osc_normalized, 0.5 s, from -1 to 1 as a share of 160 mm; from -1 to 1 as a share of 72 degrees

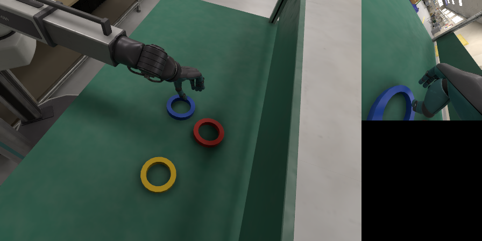R 629 -501 62, 21 -29 -93, 90 44 6, 41, tips 15 20 122, 21 76 123, 4 75 123, -12 76 119, -27 77 107. Camera 365 -909 622, 27 46 -84, 91 -41 7

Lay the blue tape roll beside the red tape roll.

[-0.007, -0.003, -0.149, 0.000, 0.000, 0.000, 0.39, -0.001, 0.044, 0.000, 0.000, -0.032, 0.000, 0.000, -0.038, 0.000, 0.000, -0.033, 0.000, 0.000, -0.032, 0.008]
